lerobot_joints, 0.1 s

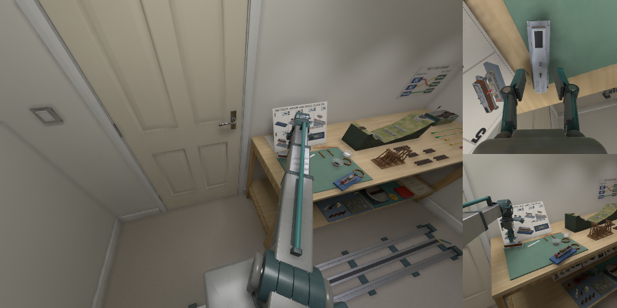R joints 34 94 141 125 0 -94 -103, 653 -400 77, 0 0 -100, -93 36 0, 45. Torso joints 603. Base. Camera 34 150 756, 69 -18 -70, -25 -97 0
{"j1.pos": 33.5, "j2.pos": 94.1, "j3.pos": 140.8, "j4.pos": 124.7, "j5.pos": -0.1, "j6.pos": -94.1, "j7.pos": -102.7, "grip.pos": 47, "t1.pos": 602.6, "forward.pos": 0.0, "left.pos": 0.0, "turn_left.pos": 0.0}

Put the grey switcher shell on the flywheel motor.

{"j1.pos": 33.7, "j2.pos": 93.2, "j3.pos": 140.8, "j4.pos": 124.7, "j5.pos": 0.4, "j6.pos": -93.4, "j7.pos": -102.3, "grip.pos": 47, "t1.pos": 602.6, "forward.pos": 0.0, "left.pos": 0.0, "turn_left.pos": 0.0}
